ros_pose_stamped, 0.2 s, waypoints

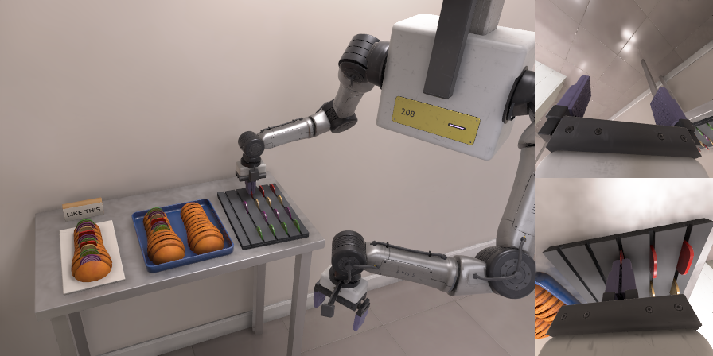R 105 -561 40, 1 0 -100, -85 53 0, 2. L 450 -3 106, 0 0 -100, 0 -100 0, 94. Camera 1164 311 917, -68 -51 -52, -62 78 4
right_pose: {position: {x: 0.1054, y: -0.5609, z: 0.0404}, orientation: {x: -0.485, y: 0.875, z: 0.000, w: 0.003}}
right_gripper: {position: 0.0016}
left_pose: {position: {x: 0.4500, y: -0.0032, z: 0.1063}, orientation: {x: -1.000, y: 0.000, z: 0.000, w: 0.000}}
left_gripper: {position: 0.0940}

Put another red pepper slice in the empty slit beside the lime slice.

right_pose: {position: {x: 0.1054, y: -0.5609, z: 0.0554}, orientation: {x: -0.484, y: 0.875, z: 0.000, w: 0.004}}
right_gripper: {position: 0.0035}
left_pose: {position: {x: 0.4500, y: -0.0033, z: 0.1063}, orientation: {x: -1.000, y: 0.000, z: 0.000, w: 0.000}}
